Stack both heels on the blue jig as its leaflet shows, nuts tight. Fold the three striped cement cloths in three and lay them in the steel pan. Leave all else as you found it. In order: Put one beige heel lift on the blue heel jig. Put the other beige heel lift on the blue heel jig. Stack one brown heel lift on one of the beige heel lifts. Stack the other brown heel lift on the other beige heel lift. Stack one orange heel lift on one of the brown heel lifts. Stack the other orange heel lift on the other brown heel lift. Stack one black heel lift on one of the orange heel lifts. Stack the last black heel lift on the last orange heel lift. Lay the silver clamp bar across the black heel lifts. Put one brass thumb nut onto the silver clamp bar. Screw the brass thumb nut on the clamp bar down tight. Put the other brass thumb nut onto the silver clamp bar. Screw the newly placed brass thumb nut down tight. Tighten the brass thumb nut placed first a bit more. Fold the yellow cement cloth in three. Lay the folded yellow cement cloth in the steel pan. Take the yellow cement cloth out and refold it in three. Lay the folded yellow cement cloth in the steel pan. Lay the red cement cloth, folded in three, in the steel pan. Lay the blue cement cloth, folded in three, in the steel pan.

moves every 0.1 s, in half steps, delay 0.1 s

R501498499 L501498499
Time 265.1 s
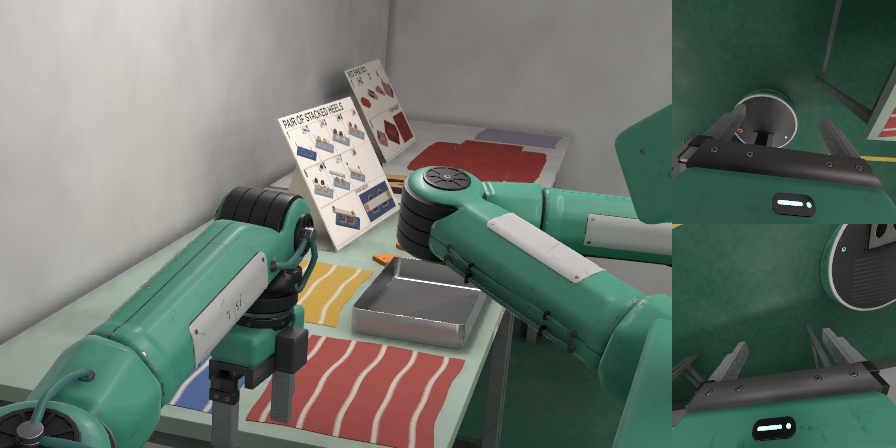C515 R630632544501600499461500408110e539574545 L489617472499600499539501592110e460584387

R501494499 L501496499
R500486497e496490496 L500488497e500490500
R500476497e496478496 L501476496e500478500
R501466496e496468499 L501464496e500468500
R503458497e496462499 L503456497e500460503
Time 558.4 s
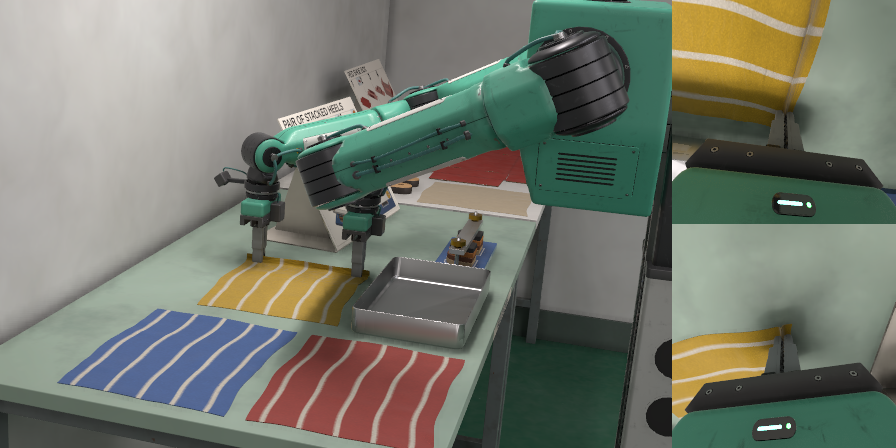C515 R474653728500600500525500597002e557579768 L523652715500600500526500597003e508581625

hold
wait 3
R501494496501500501500 L500496494501498499500
R501486493503500500500 L498486493504498498500
R498472490507500498500 L498472490507500498500
R498460484511500497500 L500460489510500498500e484498471
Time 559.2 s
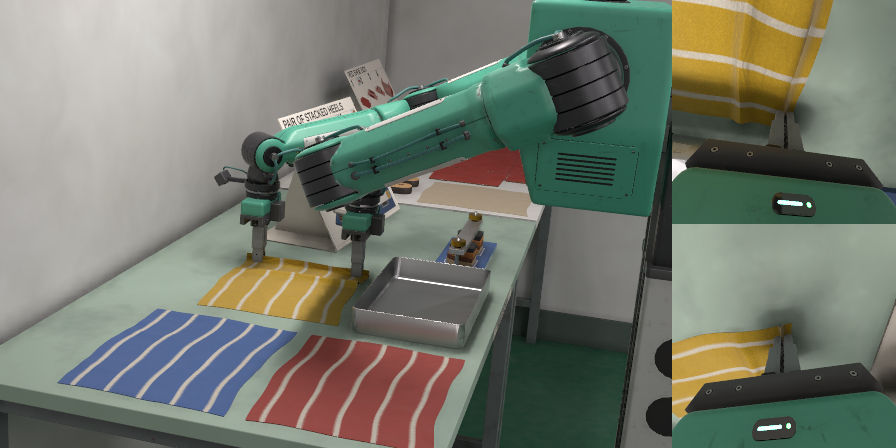C515 R474652727500600502525498597002e556577768 L522650715501600502525498597003e505581622

R498456479515500495500 L498456482514500497500
R496454475518500495500 L495456473518500495500
R493458466520500494500 L492460465521500495500
R492462462522500494500 L492462462522500494500
R493468461522500494500 L492466462520500494500
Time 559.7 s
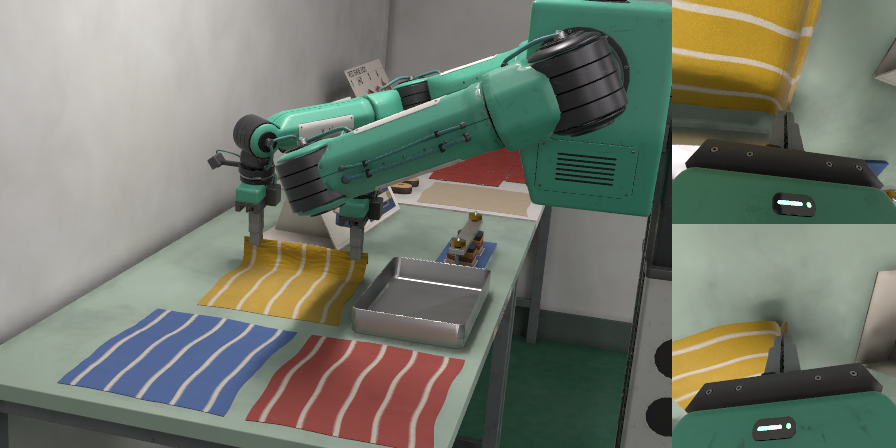C515 R473642722504599515525485596002e549573764 L521640709503599515525484596003e500581610

R495472465518500495500 L493472466517500494500
R496480475513500495500 L498480476513500495500
R497486483508500497500 L498488484508500497500
L500494494
L500498497
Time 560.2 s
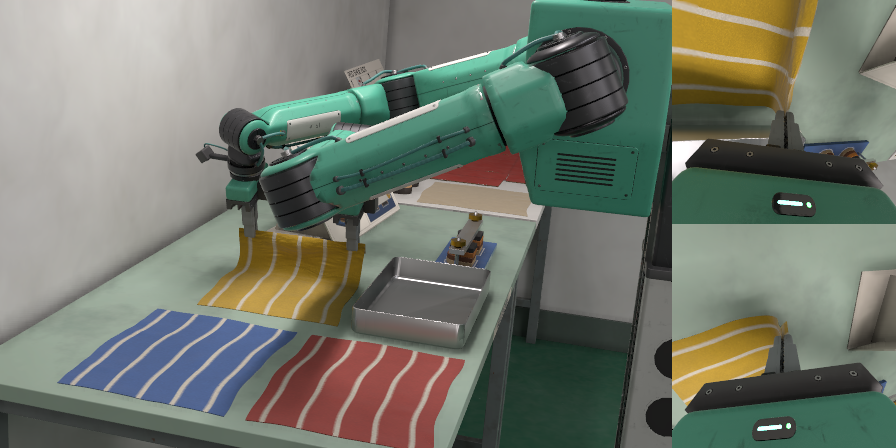C515 R471635715508595529524470592002e541570755 L519634702508595529524470592003e496582595

R503496500
L501498499501500501500
hold
hold
hold
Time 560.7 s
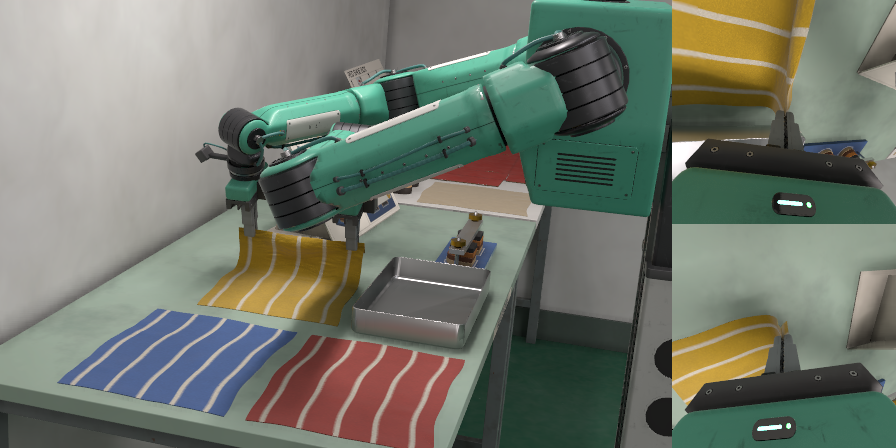C515 R471635714508595530524469592002e540570755 L519633702508595530524469592003e496582595

R500502492504500498500 L501502490504500498500
R497508483510500498500 L498506482508500497500
R493514469517500497500 L493512469517500497500
R490518458522500494500 L490518458524500495500
R490524452527500492500 L490526452528500494500
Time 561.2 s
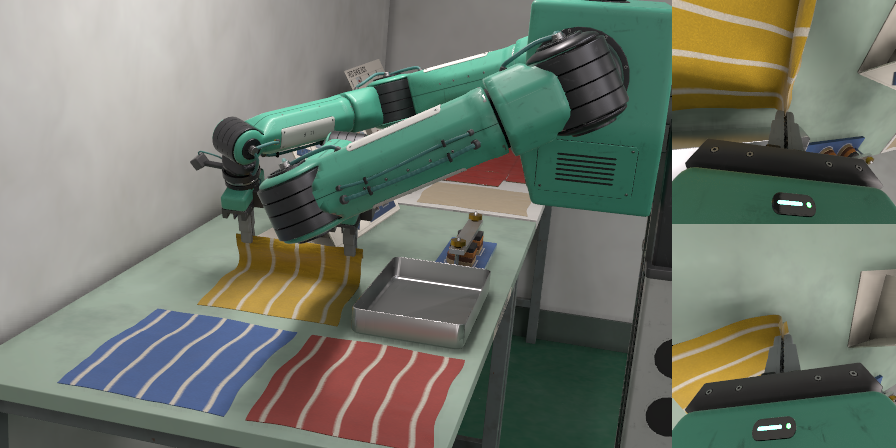C515 R470638710510592538523461589002e537571750 L518636698509592538523461589003e496584588

R490528452529500492500 L489530454529500492500
R492534459528500494500 L489534459528500494500
R495534468525500494500 L492534465525500494500
R497528477518500495500 L498528476520500494500
R500516486513500498500 L498516487514500497500
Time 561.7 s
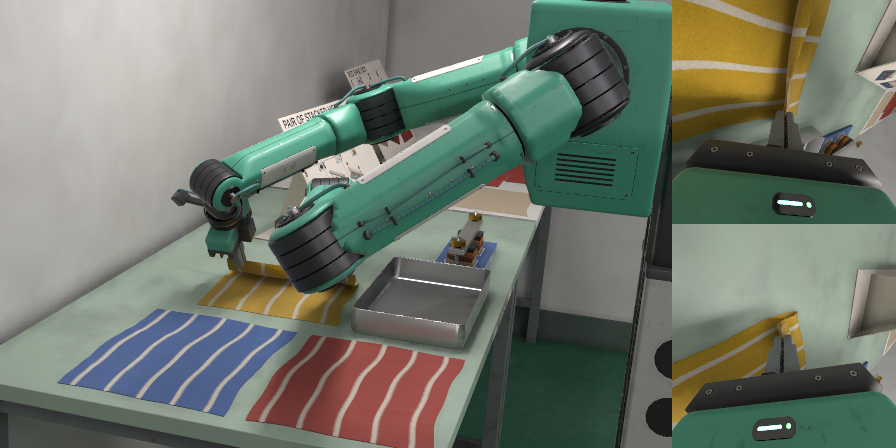C515 R467647699516578560520438576002e527575724 L515645686516578560520438576003e503594561

R503506494507498498500 L500508494
hold
R501498501500500500500
hold
hold
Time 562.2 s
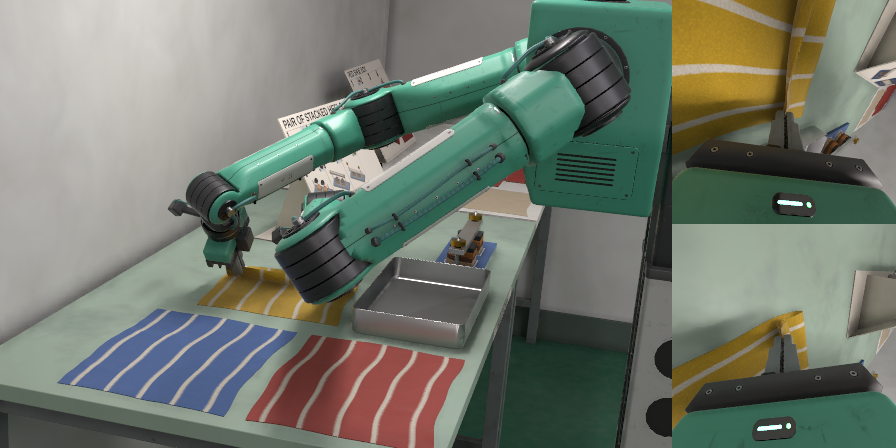C515 R467648698516576562519436574002e526575721 L515646685516577562520436574003e504595559

hold
L503498503
R503498503 L504498504
hold
hold
hold
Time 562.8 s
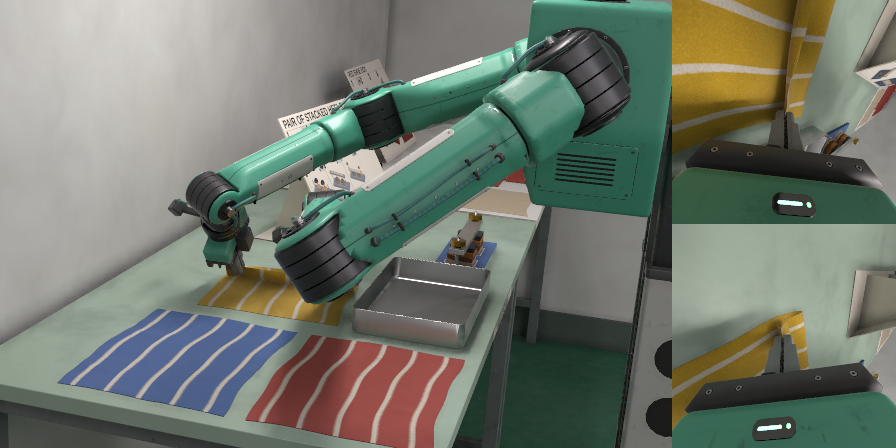C515 R467648698516576562519436574002e526575721 L515646686516577562520436574003e504595559

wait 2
R503498500
hold
R503498500500500500510 L501498501500500500510
R504494504 L502496504
R504492507500500500512 L504492507500500500523
R505490510 L505490510
R505490510500500500513 L505490510500500500512
